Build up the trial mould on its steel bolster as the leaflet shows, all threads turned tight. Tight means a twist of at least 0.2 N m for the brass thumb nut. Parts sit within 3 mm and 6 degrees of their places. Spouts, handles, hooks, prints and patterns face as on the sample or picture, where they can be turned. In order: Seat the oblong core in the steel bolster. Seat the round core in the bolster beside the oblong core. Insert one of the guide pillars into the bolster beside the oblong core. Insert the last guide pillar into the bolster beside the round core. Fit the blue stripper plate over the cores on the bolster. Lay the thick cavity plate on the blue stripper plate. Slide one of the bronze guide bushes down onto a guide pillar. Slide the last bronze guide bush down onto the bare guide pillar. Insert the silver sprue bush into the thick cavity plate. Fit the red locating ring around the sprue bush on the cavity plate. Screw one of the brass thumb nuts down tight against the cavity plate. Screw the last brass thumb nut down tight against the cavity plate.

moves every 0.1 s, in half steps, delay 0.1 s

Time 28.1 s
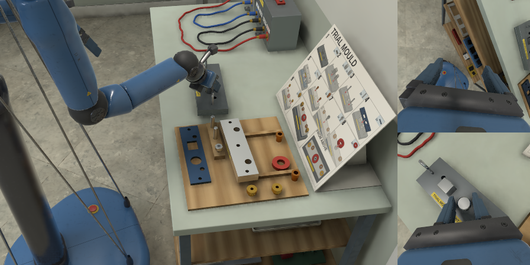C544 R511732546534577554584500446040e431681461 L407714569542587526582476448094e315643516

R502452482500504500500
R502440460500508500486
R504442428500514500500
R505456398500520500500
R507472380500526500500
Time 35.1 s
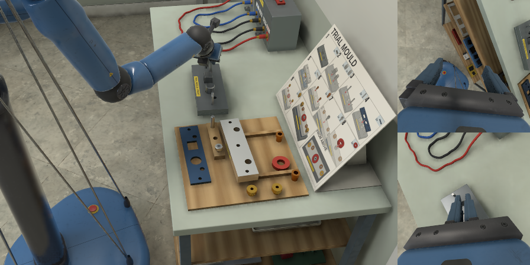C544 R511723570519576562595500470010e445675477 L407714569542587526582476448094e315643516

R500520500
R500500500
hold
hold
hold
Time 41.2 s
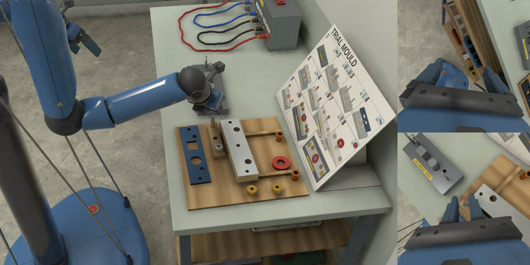C544 R512720503528582550587500451026e419681452 L407714569542587526582476448094e315643516

hold
hold
hold
hold
R500512500
R498526500
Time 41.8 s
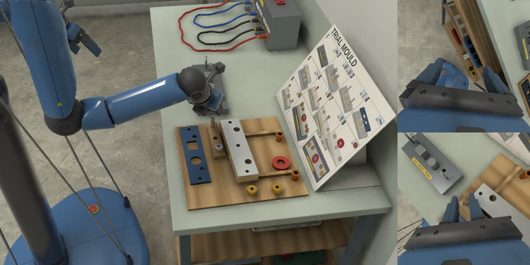C544 R512721503528582550587500451026e419681452 L407714569542587526582476448094e315643516

R498530500
R500526500
R500516500
hold
hold
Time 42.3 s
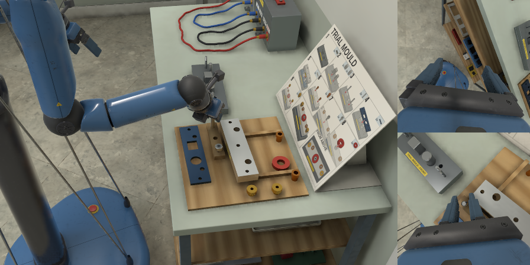C544 R512727503528582550587500451026e418681452 L407714569542587526582476448094e315643516

R500500500500500500474
hold
hold
hold
hold
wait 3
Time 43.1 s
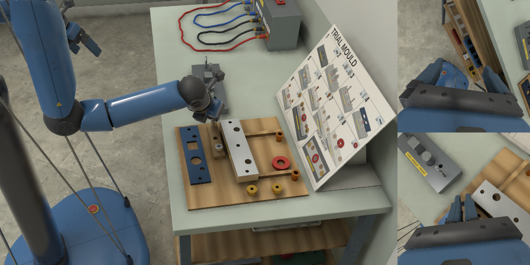C544 R512727503528582550587500451011e418681452 L407714569542587526582476448094e315643516

hold
hold
R500486500
R500470502
R499454506
R500442516
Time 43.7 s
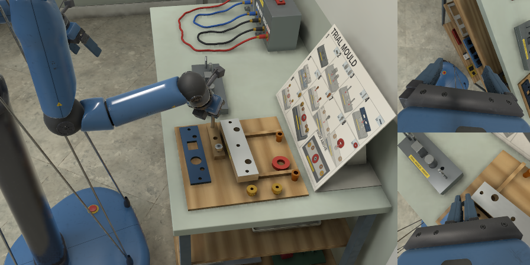C544 R512723503528582550587500451011e418681452 L407714569542587526582476448094e315643516

R503432545
R508430575500502500500
R509442598500504500500
R510458608502504500500
R511492600502504500500
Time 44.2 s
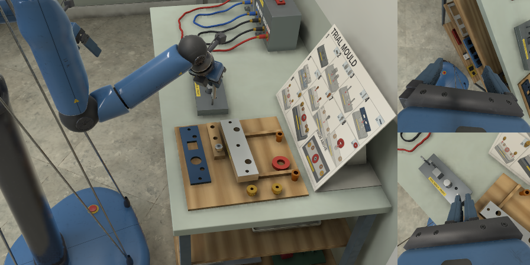C544 R513706521529582549586499449011e427681456 L407714569542587526582476448094e315643516

R509526582502506500500
R504558553
R501574528500502500500
R501562510
R500540500
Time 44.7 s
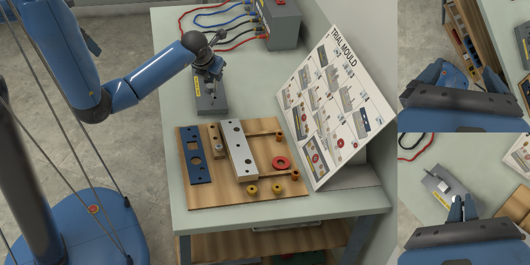C544 R515718538530582548585500447011e434680462 L407714569542587526582476448094e315643516

R498520498
R500508500
R500502500
hold
hold
hold
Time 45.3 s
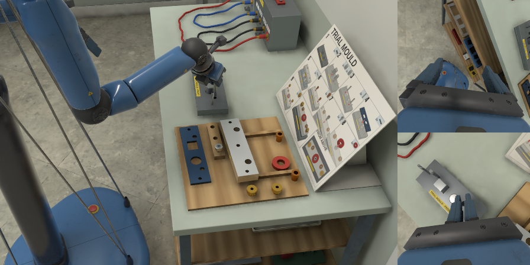C544 R515722538531582548585500447011e433680461 L407714569542587526582476448094e315643516

hold
R500502498
hold
R498504498
R498508498
R500510500
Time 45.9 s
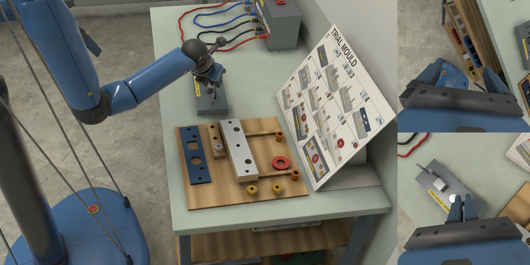C544 R515723537530582548585500447011e433680461 L407714569542587526582476448094e315643516

R500508500
R500510500
R500514500
R500518500
R500520500
